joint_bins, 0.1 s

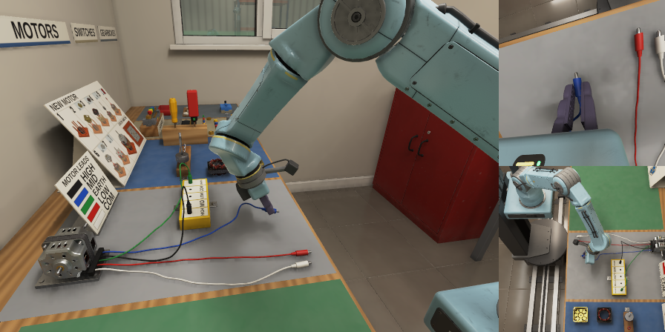R joints 37 52 -10 91 -30 70 -55, 392 -382 858, -45 4 -89, 3 100 3, 11. Torso joints 523. Camera 537 134 1231, -16 -88 -44, -98 18 1

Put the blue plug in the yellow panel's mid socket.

135 124 134 126 135 121 123 1 128
